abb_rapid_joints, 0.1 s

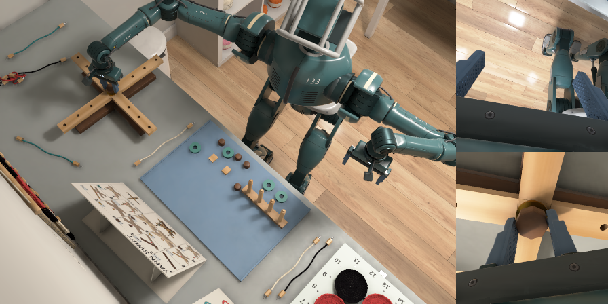R joints 118 77 -124 69 -82 86 158, 424 -599 901, 0 0 -100, 21 -98 0, 36. L joints 125 91 -90 135 -63 114 -130, 248 342 1030, -1 0 -100, 0 -100 0, 110. Torso joints 322. Base. Camera 1018 303 2370, -38 -23 -89, -57 82 3
T_ROB_R: MoveAbsJ [118.0,76.9,-124.1,68.9,-81.8,85.8,157.8], vmax, fine, tool0;
T_ROB_R: g_MoveTo 36.4;
T_ROB_L: MoveAbsJ [125.4,90.6,-90.3,135.1,-63.1,114.5,-129.6], vmax, fine, tool0;
T_ROB_L: g_MoveTo 110.0;
Set_torso [322.0];
Set_base [0.0,0.0,0.0];

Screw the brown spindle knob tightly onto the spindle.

T_ROB_R: MoveAbsJ [117.9,76.7,-124.1,68.5,-81.4,86.3,157.6], vmax, fine, tool0;
T_ROB_R: g_MoveTo 47.4;
T_ROB_L: MoveAbsJ [125.4,90.7,-90.3,135.1,-63.2,114.5,-129.6], vmax, fine, tool0;
Set_base [0.0,0.1,0.0];
